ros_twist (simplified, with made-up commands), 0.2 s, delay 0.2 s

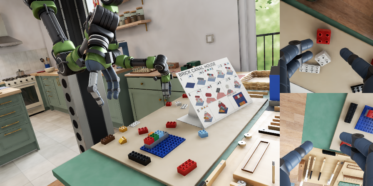R 600 -319 316, 0 0 -100, -33 94 0, 45, tips 0 -32 145, 12 30 146, -12 31 146. L 295 363 89, 0 0 -100, -35 94 0, 46, tips 0 32 145, 12 -30 147, -12 -31 147. Base. Camera 1103 -653 467, -70 66 -25, 71 69 -17

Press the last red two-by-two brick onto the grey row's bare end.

right_twist: {linear: {x: 0.000, y: 0.000, z: 0.000}, angular: {x: 0.00, y: 0.00, z: 0.00}}
right_gripper: {position: 0.045}
right_thumb: {thumb_x: 0.000, thumb_y: 0.000, thumb_z: 0.000}
right_index: {index_x: 0.000, index_y: 0.000, index_z: 0.000}
right_middle: {middle_x: 0.000, middle_y: 0.000, middle_z: 0.000}
left_twist: {linear: {x: -0.011, y: -0.020, z: -0.146}, angular: {x: 0.00, y: 0.00, z: 0.00}}
left_gripper: {position: 0.046}
left_thumb: {thumb_x: 0.000, thumb_y: 0.000, thumb_z: 0.000}
left_index: {index_x: 0.000, index_y: 0.000, index_z: 0.000}
left_middle: {middle_x: 0.000, middle_y: 0.000, middle_z: 0.000}
cmd_vel: {linear: {x: 0.000, y: 0.000}, angular: {z: 0.00}}
